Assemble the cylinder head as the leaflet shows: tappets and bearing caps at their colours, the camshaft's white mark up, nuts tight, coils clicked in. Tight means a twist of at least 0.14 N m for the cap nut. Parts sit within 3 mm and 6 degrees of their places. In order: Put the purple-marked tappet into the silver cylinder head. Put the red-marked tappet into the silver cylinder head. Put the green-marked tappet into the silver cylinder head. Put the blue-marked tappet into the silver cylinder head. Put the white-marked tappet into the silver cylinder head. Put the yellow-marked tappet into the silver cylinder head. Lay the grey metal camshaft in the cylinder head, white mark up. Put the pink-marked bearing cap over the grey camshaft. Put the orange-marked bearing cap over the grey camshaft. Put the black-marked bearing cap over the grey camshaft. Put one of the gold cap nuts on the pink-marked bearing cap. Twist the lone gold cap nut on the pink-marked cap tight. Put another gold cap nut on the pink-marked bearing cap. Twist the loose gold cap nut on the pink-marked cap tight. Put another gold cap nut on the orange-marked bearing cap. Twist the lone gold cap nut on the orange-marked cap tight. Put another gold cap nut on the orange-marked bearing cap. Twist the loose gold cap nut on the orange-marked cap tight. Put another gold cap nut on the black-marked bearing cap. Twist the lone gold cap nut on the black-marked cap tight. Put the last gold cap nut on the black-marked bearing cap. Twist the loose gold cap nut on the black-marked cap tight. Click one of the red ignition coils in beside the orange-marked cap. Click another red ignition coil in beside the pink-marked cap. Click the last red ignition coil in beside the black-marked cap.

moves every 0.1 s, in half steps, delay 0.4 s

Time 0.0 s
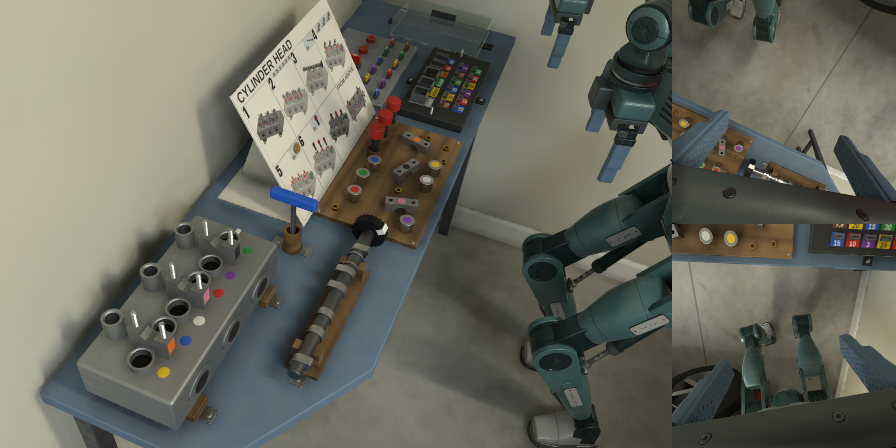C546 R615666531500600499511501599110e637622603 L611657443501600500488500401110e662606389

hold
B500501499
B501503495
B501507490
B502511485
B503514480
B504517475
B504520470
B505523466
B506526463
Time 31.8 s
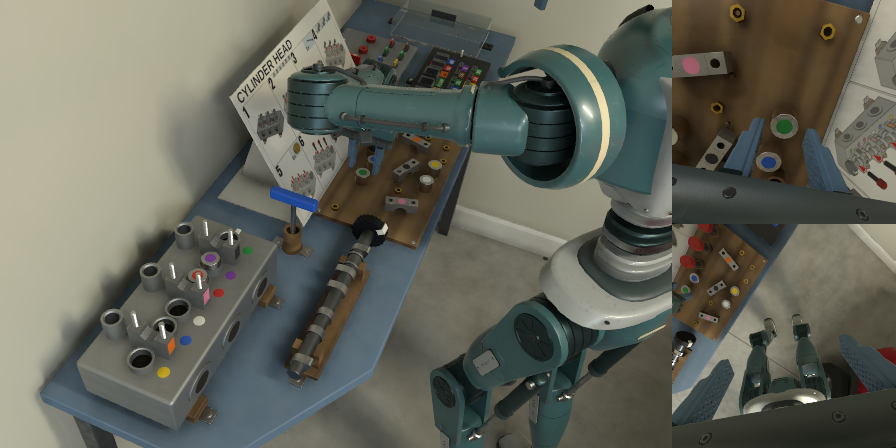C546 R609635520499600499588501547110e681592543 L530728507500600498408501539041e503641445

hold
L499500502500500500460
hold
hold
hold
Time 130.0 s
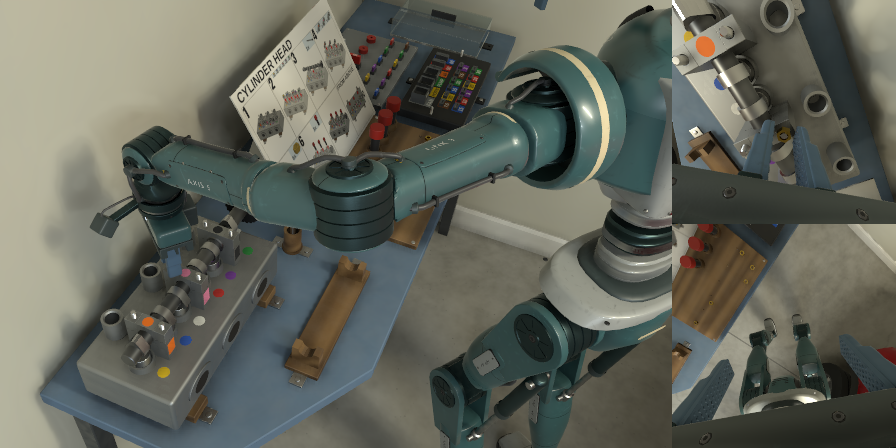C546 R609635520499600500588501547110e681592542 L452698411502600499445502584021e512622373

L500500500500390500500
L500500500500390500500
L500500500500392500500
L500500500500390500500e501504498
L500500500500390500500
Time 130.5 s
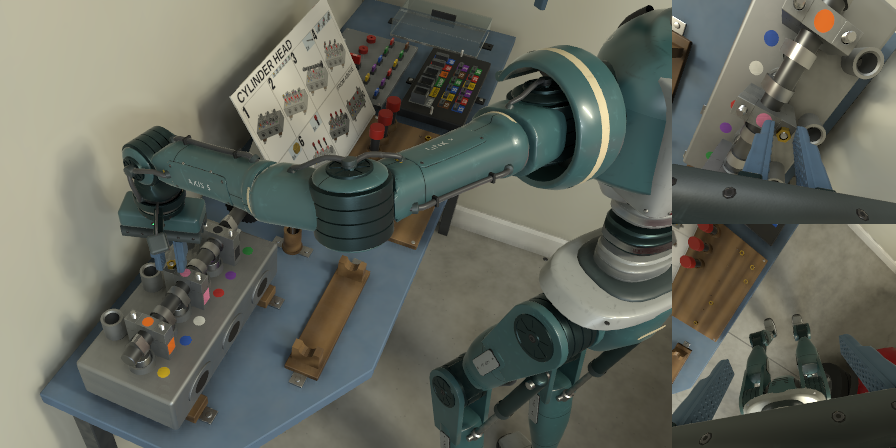C546 R609635520499600500588501547110e681592542 L452698412501600499400501499021e512622373

L500500500500390500500
L500500500500390500500
L500500500500390500500
L500500500500392500500
L500500500500390500500
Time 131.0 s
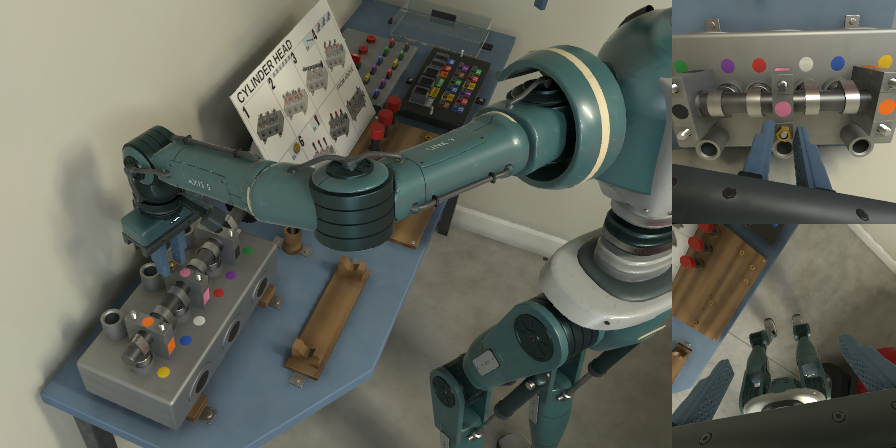C546 R609635520499600500588501547110e681592542 L452698411501600499448500415021e512622373

L500500500500390500500e497504501
L500500500500390500500
L500500500500390500500
L500500500500390500500
L500500500500392500500
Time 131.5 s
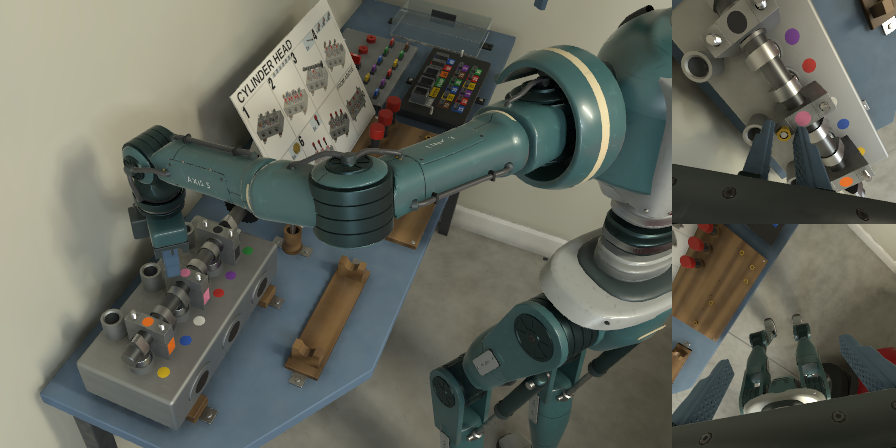C546 R609635520499600500588501547110e681592542 L452698411501600499544498410021e512621374

L500500500500392500500
L499500502500396500500
L500500500500434500500e501504498
hold
hold
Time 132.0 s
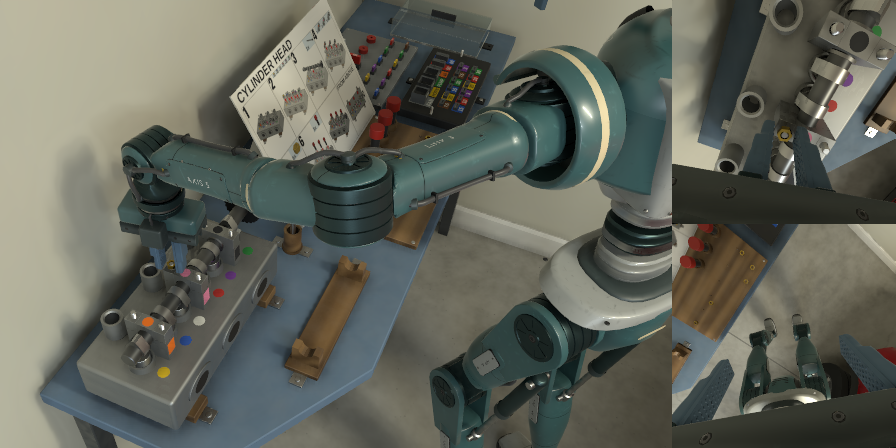C546 R609635520499600499588501547110e681592542 L452698411502600499599498489021e512621374

L500500500499500502479
hold
hold
hold
L500500500500508500500
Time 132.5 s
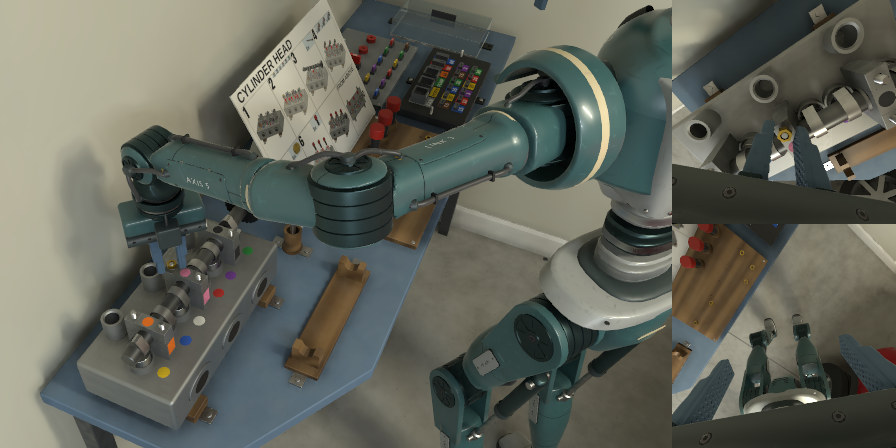C546 R609635520499600500588501547110e681592542 L452698411502600499593499538021e512621374

L500500500500546500500
L500500500500586500500
L498500499500606500500
L498500499500608500500
L498500499500608500500
